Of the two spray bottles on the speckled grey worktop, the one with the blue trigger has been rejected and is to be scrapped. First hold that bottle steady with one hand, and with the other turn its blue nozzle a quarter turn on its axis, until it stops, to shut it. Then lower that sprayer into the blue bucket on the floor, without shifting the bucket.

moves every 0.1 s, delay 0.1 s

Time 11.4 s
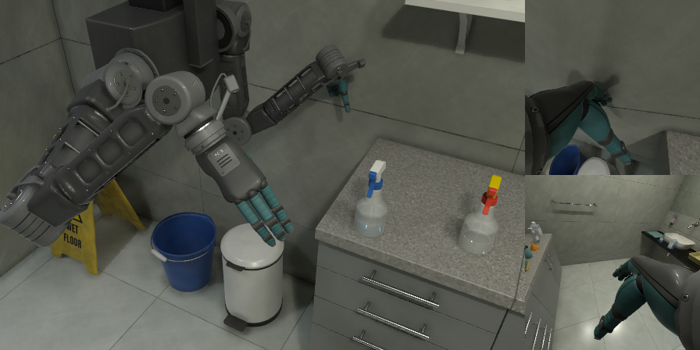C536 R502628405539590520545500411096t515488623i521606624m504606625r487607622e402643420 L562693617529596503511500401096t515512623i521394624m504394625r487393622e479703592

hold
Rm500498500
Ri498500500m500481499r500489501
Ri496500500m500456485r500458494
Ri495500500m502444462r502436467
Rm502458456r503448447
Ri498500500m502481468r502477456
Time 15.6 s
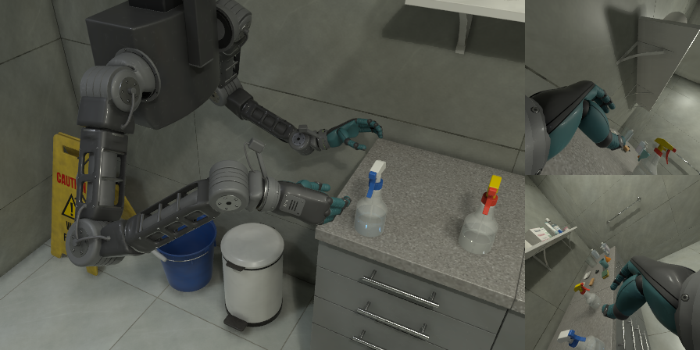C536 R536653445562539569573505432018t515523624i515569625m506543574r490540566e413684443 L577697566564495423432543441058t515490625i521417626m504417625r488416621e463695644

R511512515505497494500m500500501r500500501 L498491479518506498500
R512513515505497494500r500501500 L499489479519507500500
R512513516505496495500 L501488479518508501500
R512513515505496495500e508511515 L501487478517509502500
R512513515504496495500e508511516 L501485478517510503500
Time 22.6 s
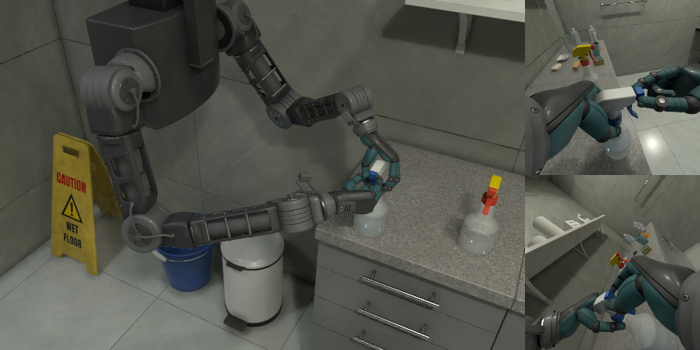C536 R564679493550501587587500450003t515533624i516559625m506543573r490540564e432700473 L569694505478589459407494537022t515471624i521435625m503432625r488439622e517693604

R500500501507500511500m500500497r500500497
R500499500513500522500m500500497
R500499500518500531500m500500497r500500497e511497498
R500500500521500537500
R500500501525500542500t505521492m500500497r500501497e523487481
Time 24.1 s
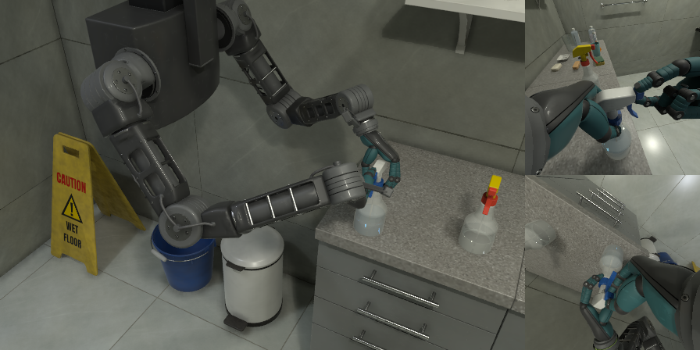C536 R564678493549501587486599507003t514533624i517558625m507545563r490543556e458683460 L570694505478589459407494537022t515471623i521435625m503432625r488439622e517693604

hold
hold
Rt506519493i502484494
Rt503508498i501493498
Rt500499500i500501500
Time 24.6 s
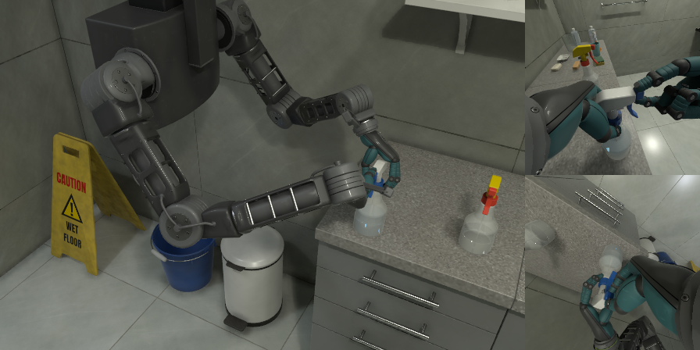C536 R564678493549501587486599507004t515533624i517559625m507546563r490543556e459683459 L570694505478589459407494537022t515471623i521435625m503432625r488439622e517693604

Rt500497500i500503500
Rt500496500i499505500
Rt501495500i499507500m500498503r500498504
Ri499505500m500499504r500499505
Rt501498500i499503500m500499507r500499505
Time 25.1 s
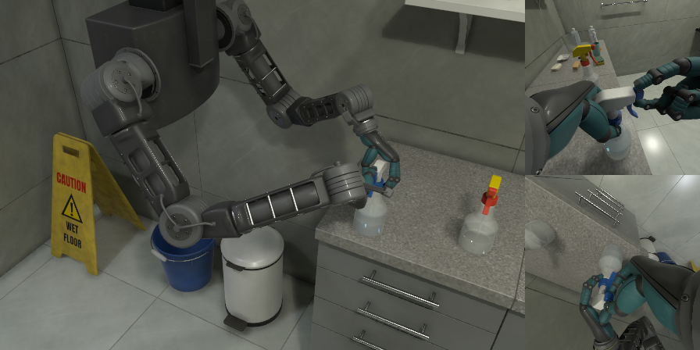C536 R564679493549501587486599506012t515527625i516565625m507544564r490542558e459683459 L570694505478589459407494537022t515471623i521435625m503432625r488439622e517693604

Rt500498500i499503500m500499504r500499505
R496500493m500498505r500499505
R491500485t500497500i500503500m500499504r500499504 Lt503475492m502511496
R486500475t500497500i500504500m500500502 L499495500
R483500471t500497500m500501502 L499488500
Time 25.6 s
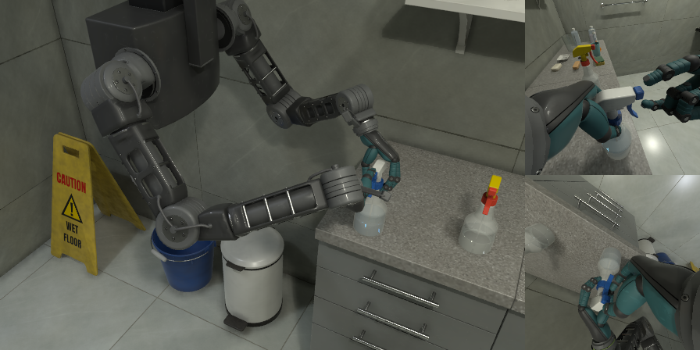C536 R562679489549501587486599507017t515524625i515569625m507542572r490541565e457683458 L570694505478589460407494537022t515471624i521435625m504432625r488439622e517693604

R483500470t500497500i499503500 L500479500
R485499474i500502500m500501502 L501475500
R491499484 L501481500
R497500494
hold
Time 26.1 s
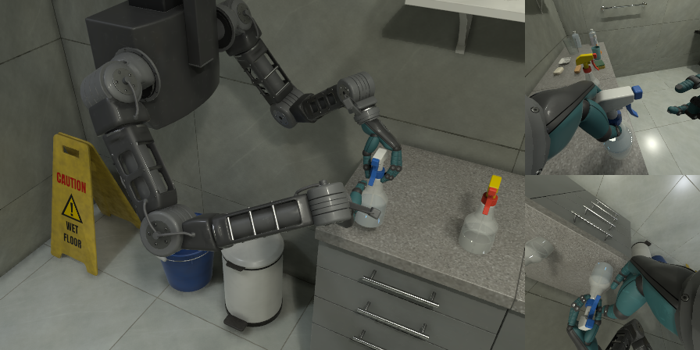C536 R555678477549501587486599506023t515521625i515573625m507544574r490541566e450682452 L569686505478589460407494537022t516471624i521435625m505432625r488439622e520691601

hold
R500500500
B496500503
B487500508
B476501516
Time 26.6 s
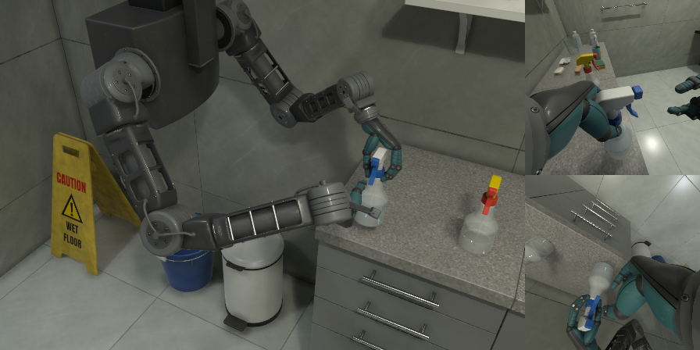C536 R555678477549501587486599506023t515521625i515573625m507544574r490541566e450682452 L569685506478589459407494536022t516471624i521435625m505432625r488439622e519691602

B464501523
B454502529
B446503534
B440505539
B435507542
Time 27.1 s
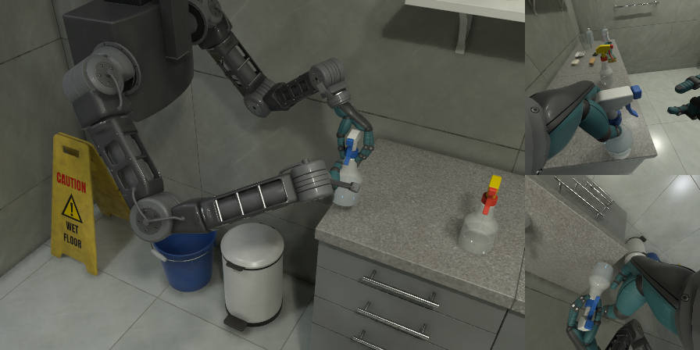C536 R542678500540501592485599505023t515521625i515573625m507544574r490541566e442682463 L554686530482589457404494527022t516471624i521435625m505432625r488439622e498691618

L500499501 B433509544
B432512544
B434514544
B437515542
B442516539
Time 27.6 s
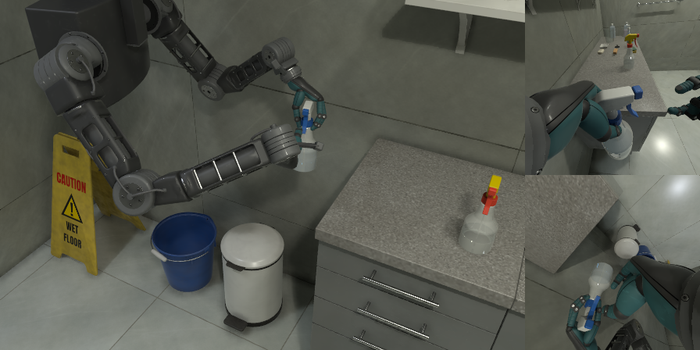C536 R520679538525501597485599503023t515521625i515573625m507544574r490541566e427682484 L527686569489589455401494512022t516471624i521435625m505432625r488439622e458690646

B449516534
B458514529
B468511523
B478509516
B488505509
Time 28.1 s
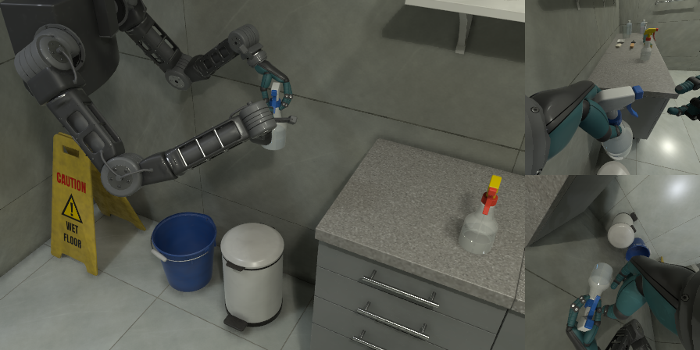C536 R503679564514501599484599501023t515521625i515573625m507544574r490541566e416682502 L506686596494589454400494501022t516471624i521435625m505432625r488439622e427691666

hold
hold
hold
hold
hold
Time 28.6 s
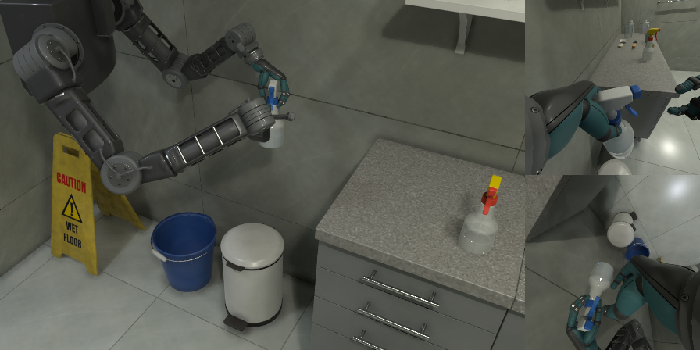C536 R502678566513501599485599501023t515521625i515573625m507544574r490541566e414682504 L505686598495589454400494500022t516471624i521435625m505432625r488439622e423690668

hold
hold
hold
hold
L495510503
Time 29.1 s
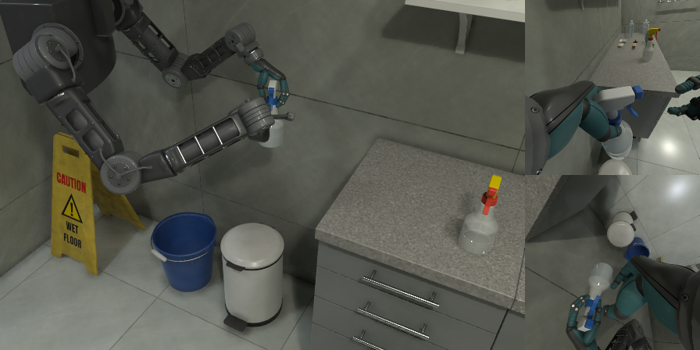C536 R502679566513501599484599501023t515521625i515573625m507544574r490541566e414682504 L505686598495589454400494500022t516471624i521435625m505432625r488439622e423690668

L489522507
L483535511501500500500
L480540514
L477544514501500500500
L476546515
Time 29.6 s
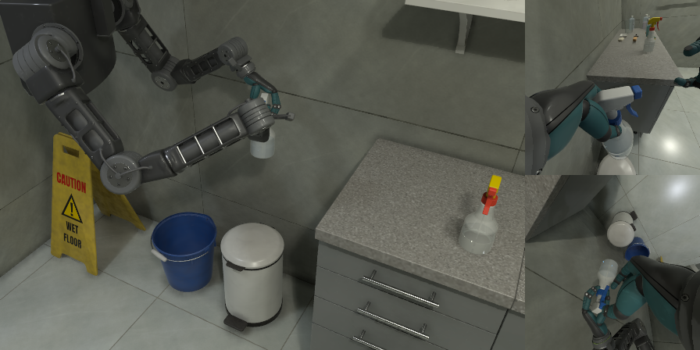C536 R502679566513501599484599501023t515521625i515573625m507544574r490541566e414682504 L497701603495589455400494500022t516471624i521435625m505432625r488439622e412695674

L475548515501499501500
L475548516501499501500
L476546516501500500500
L475546516501500500500
L475546516
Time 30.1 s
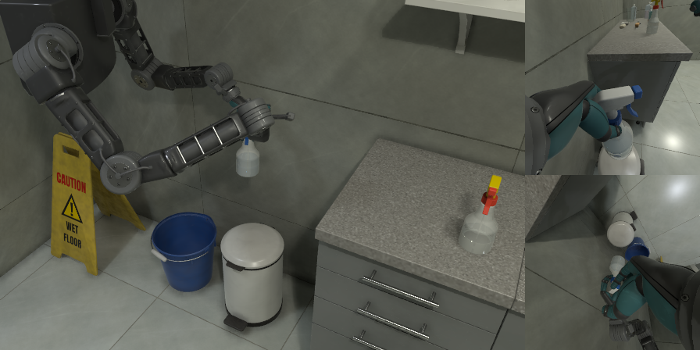C536 R502678566513501599484599501023t515521625i515573625m507544574r490541566e414682504 L484726610495590457400494499022t516471624i521435625m505432625r488439622e391699683

L474547515501500500500
L474546516502500500500
L474546516e473495512
L474545516e476494511
L473546517501499500500e477494508
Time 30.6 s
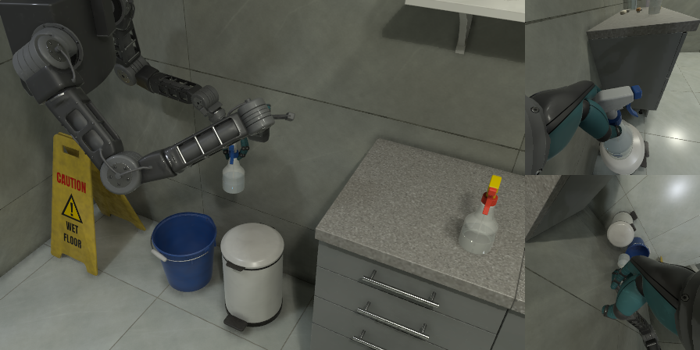C536 R502679566513501599484599501023t515521625i515573625m507544574r490541566e414682504 L470750619495591459400493498022t516471624i521435625m505432625r488439622e375698690

L473545517e478495505
L473545517
L473545517501500500500
L473545517502500501500
L472545516
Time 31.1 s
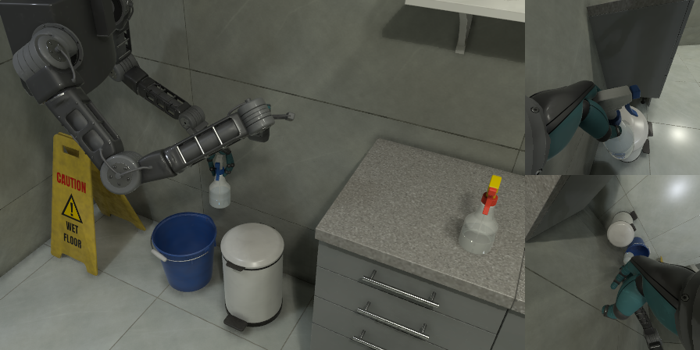C536 R502679566513501599484599501023t515521625i515573625m507544574r490541566e414682504 L455775627495591460400493498022t516471624i521435625m505432625r488439622e364695692

L472544517501499500500
L471544517501499500500
L471544517
L471544517501500500500
L472544517501500500500
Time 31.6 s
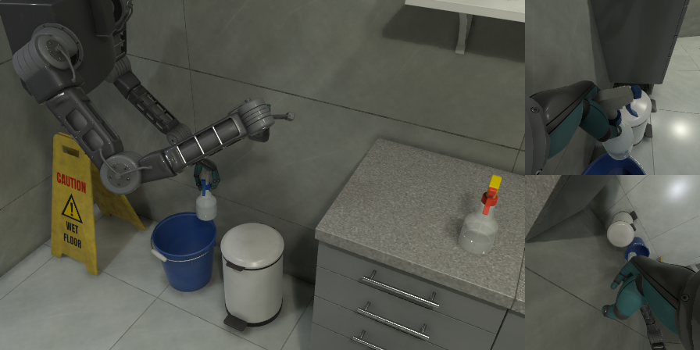C536 R502679566513501599484599501023t515521625i515573625m507544574r490541566e414682504 L440798636495592461400493497022t516471624i521435625m505432625r488439622e358695689

L471544517
L471543518502500500500
L473540517
L475536514
L480529512501499501500
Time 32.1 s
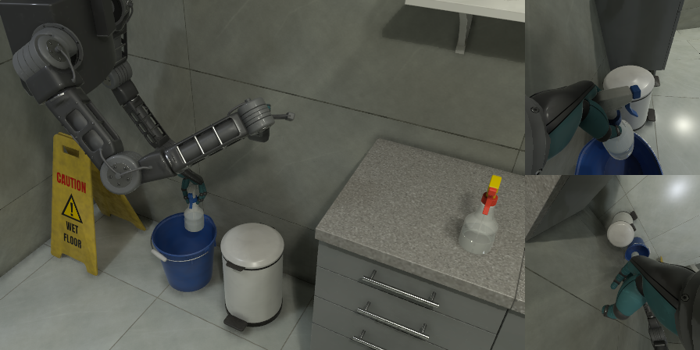C536 R502679566513501599484599501023t515521625i515573625m507544574r490541566e414682504 L425821644495593463400493497022t516471624i521435625m505432625r488439622e360698683

L485522509
L492512506
hold
L500500501
hold
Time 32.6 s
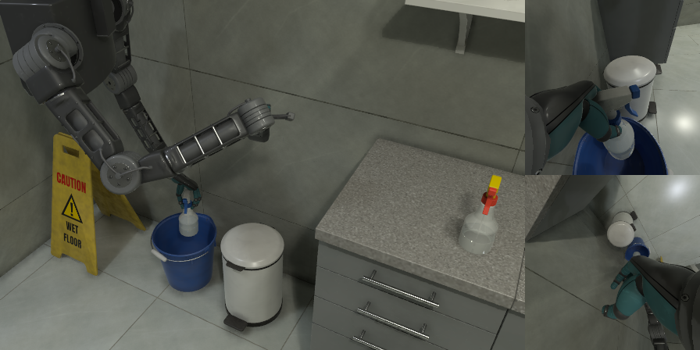C536 R502678566513501599484599501023t515521625i515573625m507544574r490541566e414682504 L419829648495593464400493496022t516471624i521435625m505432625r488439622e365701678

hold
hold
R500502500 L500501500
R500506500e500506500 L500505500e498506500
R500511500e500512500 L500510500e497511500
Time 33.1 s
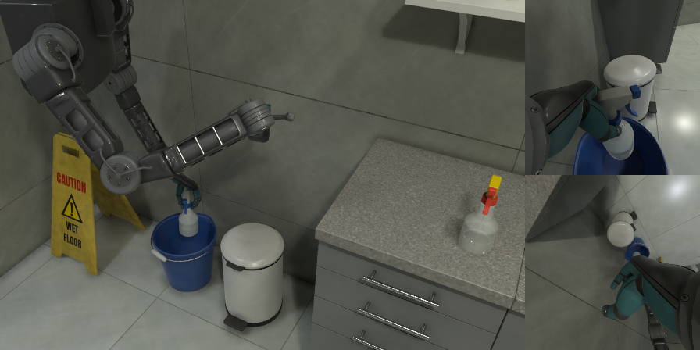C536 R502679566513501599484599501023t515521625i515573625m507544574r490541566e414682504 L419829647495593464400492496022t516471624i521435625m505432625r488439622e366701677

R500515500e501516500 L500515501e497516502
R500518500e501519500 L500518501e499519501
R500523500e500522500 L501522501e501522500
R500526500e499523500 L500525500e505524497
R500527500e499523500 L500526499e506523496
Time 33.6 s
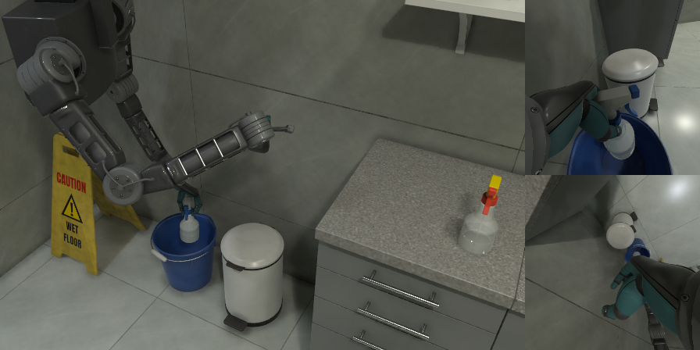C536 R502689566513501599484599501023t515521625i515573625m507544574r490541566e414691504 L419839648495593464400492496022t516471624i521435625m505432625r488439622e366709677

R500523500e499522500 L500523500e502522498
R500521500e500521500 L501520500e499521501
R500520500e500521500 L500520501e499521501
R500522500e500521500 L500521500e500521500
R501521500e500521500 L500520500e499521501
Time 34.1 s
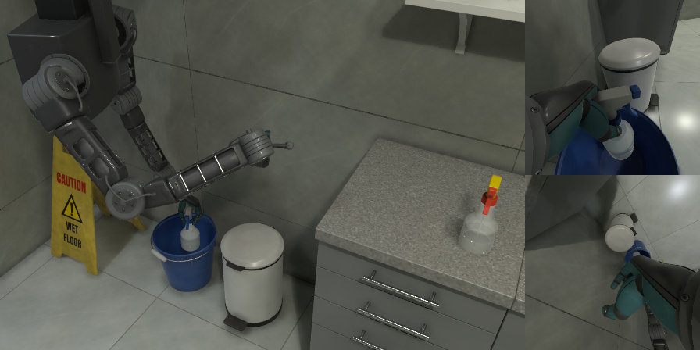C536 R502701566513501599484599501023t515521625i515573625m507544574r490541566e414703504 L419851648494593464400492496022t516471624i521435625m505432625r488439622e367721676

R501521500e500521500 L500521500e500521500
R500520500e500521500 L500521501e499521501
R500522501e500522500 L501521500e500522500
R500521500e500521500 L500520500e498521501
R500520500e500521500 L500520500e498521501
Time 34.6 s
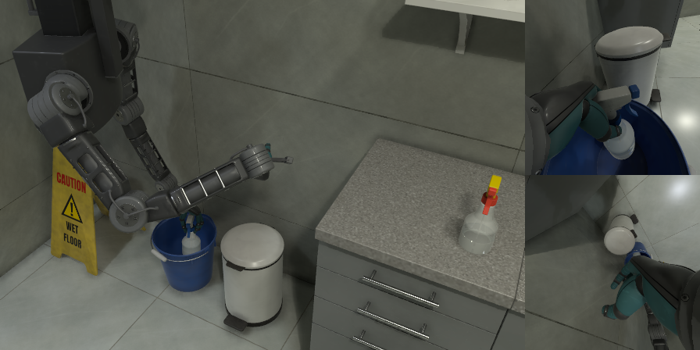C536 R502713566513501599484599501023t515521625i515573625m507544574r490541566e414714504 L419863647495593464400492496022t516471624i521435625m505432625r488439622e368732676

R500521500e500521500 L500521500e499521501
R500521500e500521500 L500520501e499521501
R500520500e500521500 L500519501e498520502
R500521500e500521500 L500520501e499521501
R500521501e500521500 L500520500e499521501
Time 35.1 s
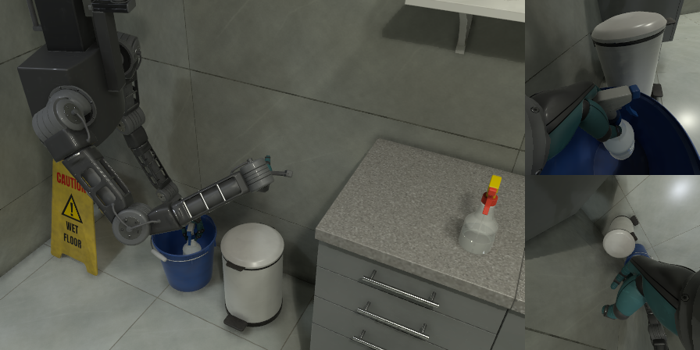C536 R502723566513501599484599501023t515521625i515573625m507544574r490541566e414725504 L419873648494593464400492496022t516471624i521435625m505432625r488439622e367743676

R500521500e500521500 L501520499e499521501
R500520500e500521500 L500520500e499521501
R500520500e500521500 L500520500e499521501
R500521500e500521500 L500520500e499521500
R500521500e500521500 L500521501e500521500
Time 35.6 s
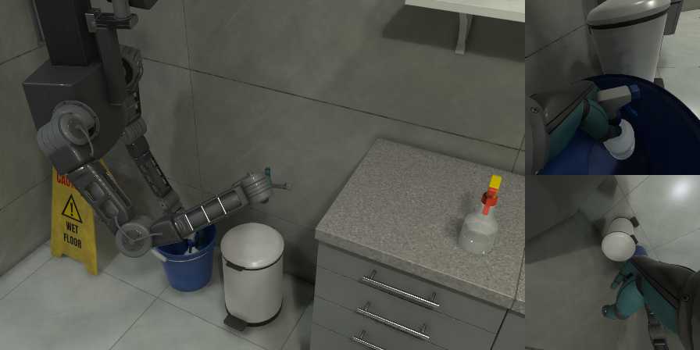C536 R502734566513501599484599501023t515521625i515573625m507544574r490541566e414736504 L419884647495593464400492496022t516471624i521435625m505432625r488439622e367754676

R500521500e500521500 L501521500e500521500
R501520500e501521500 L501520500e499521502
R501521500e501521500 L500519500e497521502
R500519500e501521500 L500518501e496520503
R499516501e501520500 L500515500e493519505
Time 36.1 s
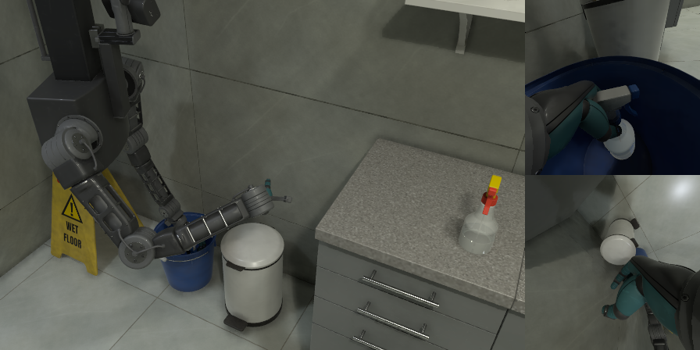C536 R502745566513501599484599501023t515521625i515573625m507544574r490541566e414747504 L419895647494593464400492496022t516471624i521435625m505432625r488439622e367765676

R500511500e501515500 L500511501e493514505
R500506500e501508500 L500506501e497508502
Lt502475491i500515496m499511496
hold
hold
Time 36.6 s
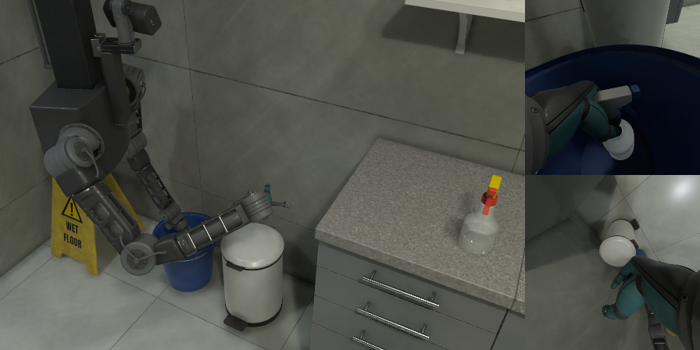C536 R502749566513501599485599501023t515521625i515573625m507544574r490541566e414753504 L419899648495593464400492496022t516471624i521435625m504432625r488439622e365771678

hold
hold
L500504500
L500509500
L501509500
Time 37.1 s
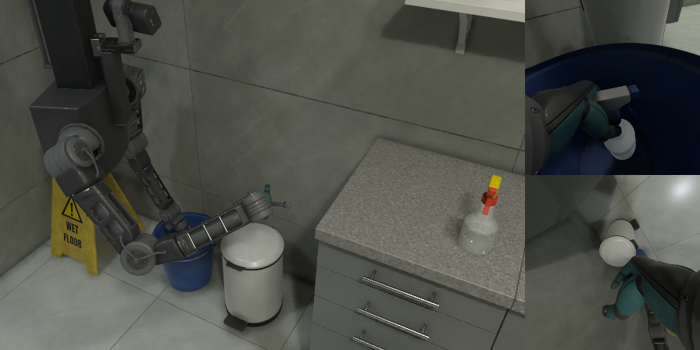C536 R501749566513501599484599501023t515521625i515573625m507544574r490541566e414753504 L419901648494593464400492496022t516471624i522435625m503433625r488439622e366772677

L501507499
hold
hold
hold
hold
